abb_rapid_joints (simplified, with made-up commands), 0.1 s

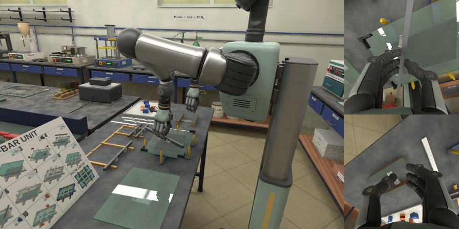R joints 109 71 -122 122 -76 -2 65, 405 -375 987, -1 0 -100, 29 96 -1, 20, tips 0 -20 145, 23 18 146, 0 18 146, -23 18 147. L joints 105 11 -120 115 -61 1 -96, 417 29 967, 3 1 -100, -28 -96 -2, 4, tips 0 13 144, 23 -9 146, 0 -9 146, -23 -10 146. Torso joints 828. Base. Camera -39 895 1456, 40 -84 -36, -90 -44 3
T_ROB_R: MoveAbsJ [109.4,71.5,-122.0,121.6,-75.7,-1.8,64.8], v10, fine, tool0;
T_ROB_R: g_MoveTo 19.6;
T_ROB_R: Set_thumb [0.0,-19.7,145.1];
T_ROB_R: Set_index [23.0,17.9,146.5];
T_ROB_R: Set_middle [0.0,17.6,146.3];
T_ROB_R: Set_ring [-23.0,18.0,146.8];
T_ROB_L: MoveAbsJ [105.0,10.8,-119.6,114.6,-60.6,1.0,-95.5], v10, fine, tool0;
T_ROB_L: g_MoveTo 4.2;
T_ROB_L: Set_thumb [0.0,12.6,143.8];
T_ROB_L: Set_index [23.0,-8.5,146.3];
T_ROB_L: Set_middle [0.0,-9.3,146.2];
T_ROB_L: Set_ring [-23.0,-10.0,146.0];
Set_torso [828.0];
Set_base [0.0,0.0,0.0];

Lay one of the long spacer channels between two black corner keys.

T_ROB_R: g_MoveTo 20.1;
T_ROB_R: Set_thumb [0.0,-19.5,144.3];
T_ROB_R: Set_index [23.0,18.2,146.5];
T_ROB_R: Set_middle [0.0,17.8,146.3];
T_ROB_R: Set_ring [-23.0,18.3,146.1];
T_ROB_L: MoveAbsJ [105.9,4.2,-119.2,118.5,-59.7,-1.2,-107.3], v300, fine, tool0;
T_ROB_L: g_MoveTo 0.0;
T_ROB_L: Set_thumb [0.0,-9.4,132.2];
T_ROB_L: Set_index [23.0,4.3,140.8];
T_ROB_L: Set_middle [0.0,2.3,141.2];
T_ROB_L: Set_ring [-23.0,1.6,141.0];
Set_base [0.1,-0.2,0.0];
